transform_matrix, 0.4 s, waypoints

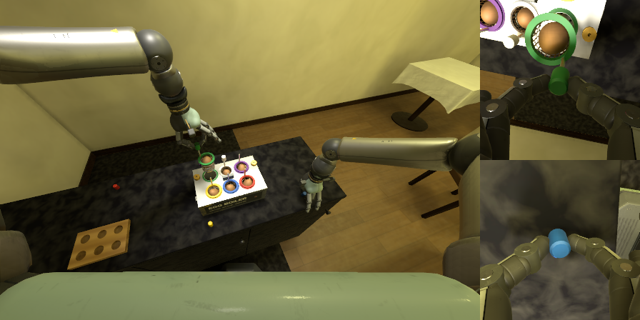R 481 -311 908, 0 -2 -100, -98 -22 0, 13, tips 0 -17 144, 23 78 145, 0 14 147, -23 78 145. L 546 163 1184, -1 -11 -99, -39 92 -9, 11, tips 0 14 143, 23 -83 143, 0 -14 146, -23 -77 146. Base. Head 0 52. Camera 131 -1 1613, 62 0 -79, 0 -100 0
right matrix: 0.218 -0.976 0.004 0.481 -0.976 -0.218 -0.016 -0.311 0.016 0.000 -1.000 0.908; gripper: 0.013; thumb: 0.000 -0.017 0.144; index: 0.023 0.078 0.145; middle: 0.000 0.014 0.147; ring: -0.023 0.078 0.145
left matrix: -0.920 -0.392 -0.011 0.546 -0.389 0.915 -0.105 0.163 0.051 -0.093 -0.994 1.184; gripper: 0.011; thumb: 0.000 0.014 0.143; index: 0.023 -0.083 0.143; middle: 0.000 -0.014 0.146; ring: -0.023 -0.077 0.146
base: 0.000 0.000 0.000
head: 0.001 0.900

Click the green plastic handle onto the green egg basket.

right matrix: 0.225 -0.974 -0.003 0.481 -0.974 -0.225 -0.007 -0.310 0.006 0.004 -1.000 0.908; gripper: 0.000; thumb: 0.000 -0.006 0.140; middle: 0.000 -0.004 0.139; ring: -0.023 0.077 0.146
left matrix: -0.936 0.342 -0.081 0.562 0.348 0.935 -0.073 0.147 0.051 -0.097 -0.994 1.141; gripper: 0.001; thumb: 0.000 -0.016 0.126; index: 0.023 -0.082 0.144; middle: 0.000 0.032 0.109
base: 0.000 0.000 -0.001
head: -0.001 0.900
